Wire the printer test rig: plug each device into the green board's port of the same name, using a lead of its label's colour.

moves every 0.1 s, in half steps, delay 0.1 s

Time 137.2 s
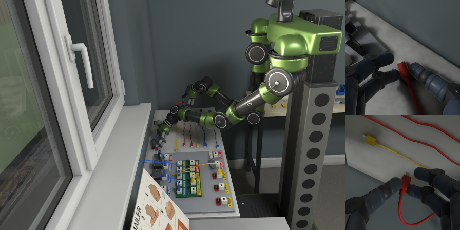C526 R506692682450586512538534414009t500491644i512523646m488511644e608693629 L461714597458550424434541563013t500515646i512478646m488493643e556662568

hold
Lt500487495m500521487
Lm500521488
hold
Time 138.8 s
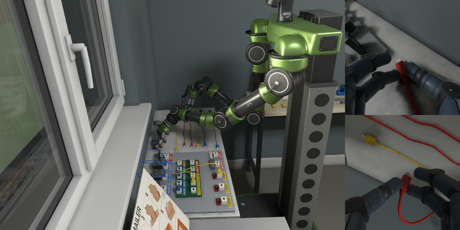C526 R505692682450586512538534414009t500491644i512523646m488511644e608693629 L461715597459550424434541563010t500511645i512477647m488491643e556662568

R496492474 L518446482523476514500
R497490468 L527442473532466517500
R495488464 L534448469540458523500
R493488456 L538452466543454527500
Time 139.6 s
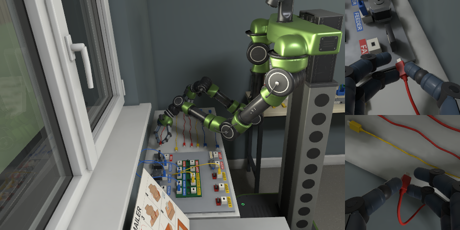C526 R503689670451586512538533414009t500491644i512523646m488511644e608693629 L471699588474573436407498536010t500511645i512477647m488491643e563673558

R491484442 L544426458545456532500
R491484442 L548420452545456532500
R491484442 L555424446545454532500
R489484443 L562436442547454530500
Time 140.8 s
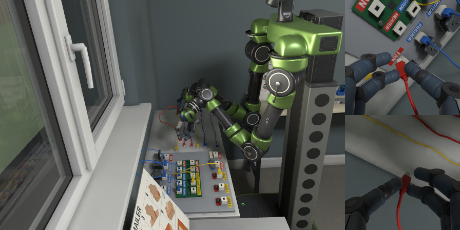C526 R498682641451586512538533414009t500491644i512523646m488511644e600692628 L503684561460591488431462438010t500511645i512477647m488490643e587690534

R494488458 L566544436542456527500
R495488462 L559564440538462524500
R496490466 L543582456526472517500
R495490468 L527586473516482510500
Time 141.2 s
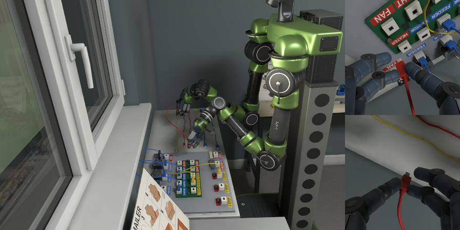C526 R497681636450586512538534414009t500491644i512523646m488511644e598692627 L511692552451587496449468420010t500511645i512477647m488490643e603693519

R496492472 L515576487
R497494476 L507562496
R497496484 L504538499502500499500
L504520499
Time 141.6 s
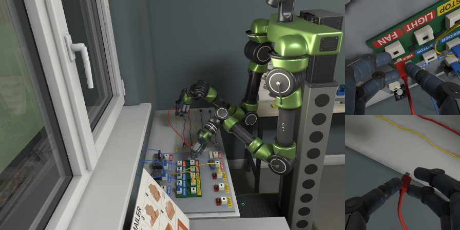C526 R496680631450586512538534414009t500491644i512523646m488511644e596692625 L513704551450586497453470417010t500511645i512477647m488490643e609692514

hold
hold
hold
hold
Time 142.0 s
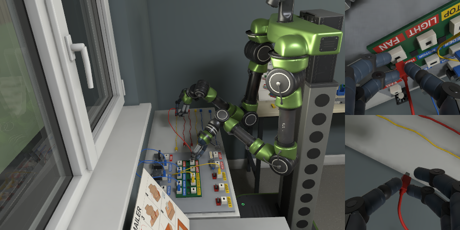C526 R495680631450586512538534414009t500491644i512523646m488511644e595692625 L513704551450587498452470417010t500511645i512477647m488490643e610692514

hold
L501498502
R502498501
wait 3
L502502501501502504500
L502504501502504508500
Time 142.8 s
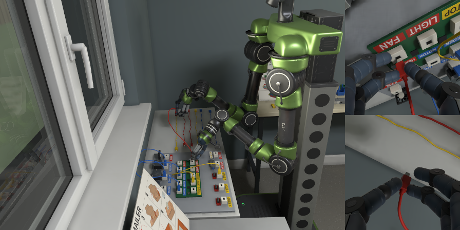C526 R496680631450586512538534414009t500491644i512523646m488511644e595692625 L513704551450586498452470417010t500511645i512477647m488490643e609692514

L502506501
L502506499
L502508499
L502510499
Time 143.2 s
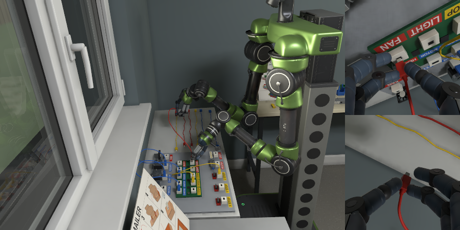C526 R496680631450586512538534414009t500491644i512523646m488511644e595692625 L513705551447585499452469418010t500511645i512477647m488491643e611692512

L502514499
L502516499
R502500499 L501520498
L501524498
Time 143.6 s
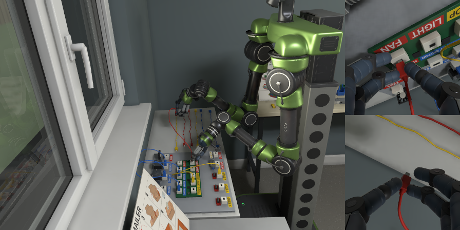C526 R496680631450586512538534414009t500491644i512523646m488511644e595692625 L513707551446584499452469418010t500511645i512477647m488491643e612692511

L501528498
L501528498
L501522498
L501520498
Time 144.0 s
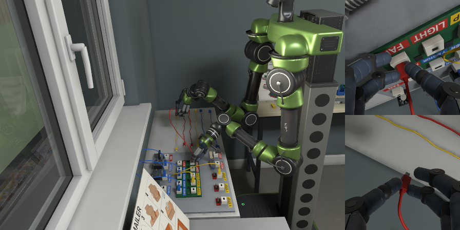C526 R496680632450586512538534414009t500491644i512523646m488511644e595692625 L513708551446584500452469418010t500511645i512478647m488491642e613692511

L501512498
L501506498i500499500
L501504498i500498500
hold
Li500499500
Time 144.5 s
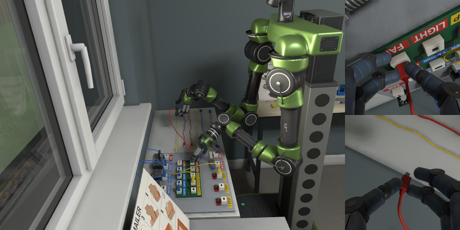C526 R496680631450586512538534414009t500491644i512523646m488511644e595692625 L513708551447585500452469418011t500511645i512477646m488491643e612692511

Li500501500
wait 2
L502502499t500491496m500511495
R500500494 L502498501t500501500i500499500m500501500
R492502467 L506488500t500499500i500501500
R481508430499500498500 L513474500t500499500i500504500m500501500
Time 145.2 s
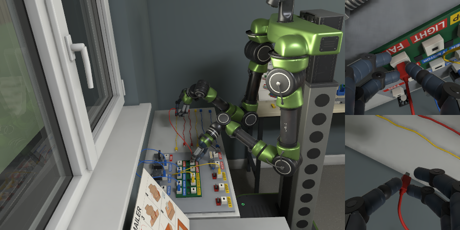C526 R495680630450586512538534414009t500491644i512523646m488511644e595692625 L513708551447585499452469418013t500513645i512477646m488490643e612692511

R471518390495498497500 L523454499i500506500
R464526360493496498500 L534436500498500501500i500507500
R457522344492496500500 L548414500496500499500t500500499m500501500
R453514337494496502500 L560398499494500500500t500504500m500497502
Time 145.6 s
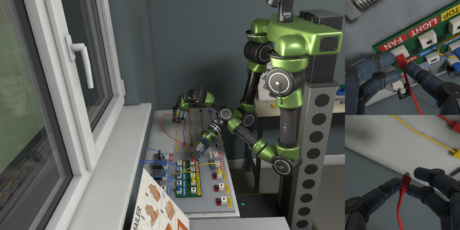C526 R489684607451587508540531414009t500491644i512523646m488511644e588690619 L519697551447585498452468418007t500512645i512484646m488491643e611692511

R452504333497496503500 L569404488486498510500t500505500i500501500m500495503
R456502334497494503500 L572422476478496523500m500494503
R464524344499496504500 L568444469472496538500
R474552364499496504500 L559456468470500547500
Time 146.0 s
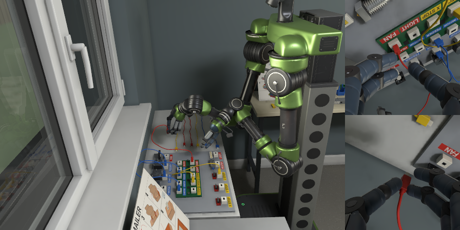C526 R482685583450586507541531414009t500491644i512523646m488511644e578685607 L528685548439579489457456421014t500516645i512485646m488486646e612692506

R486578404 L548472471471506544500
R495588447 L534486475476510538500m500499500
R500580479499498502500 L521496485483508526500
R503566497 L512500492490506516500
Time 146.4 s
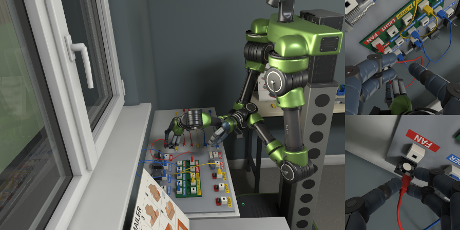C526 R480700570448585507541532415009t500491644i512523646m488511644e579684604 L535681543422560482467436431015t500517645i512485646m488485646e616688492

R502540501
hold
hold
hold
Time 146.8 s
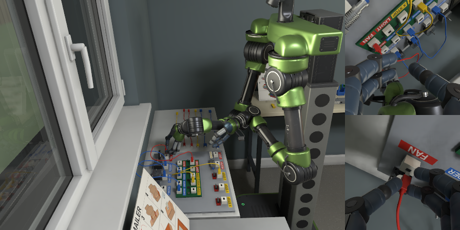C526 R480703570448585506541532415009t500491644i512523646m488511644e580685605 L535681543421558482467435432015t500517645i512485646m488485646e616688490

R502500501
hold
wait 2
R501500502498498501500
R501504504496496501500
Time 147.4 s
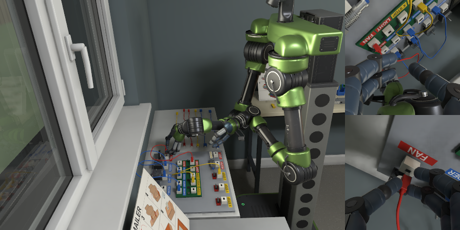C526 R480704570448585506542531415009t500491644i512523646m488511644e580685605 L535681543421558482467435432015t500517645i512485646m488485646e616688490

R501506504
R501506504
R501508502
R502512501
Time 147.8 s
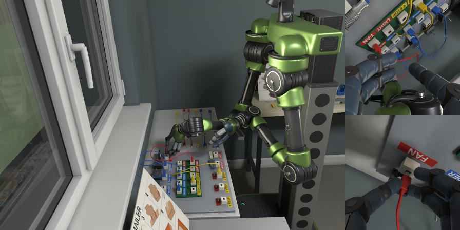C526 R480705571447585504543530415009t500491644i512523646m488511644e581686606 L535681543421558482467435432015t500517645i512485646m488485646e616688490

R502514501
R502518501
R502520501
R503526503
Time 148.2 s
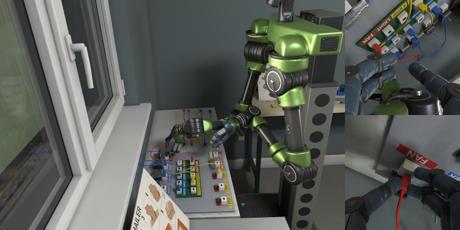C526 R480706571447585504543530415009t500491644i512523646m488511644e581686607 L535681543421558482467435432015t500517645i512485646m488485646e616687490

R501528504
R501530504
hold
hold
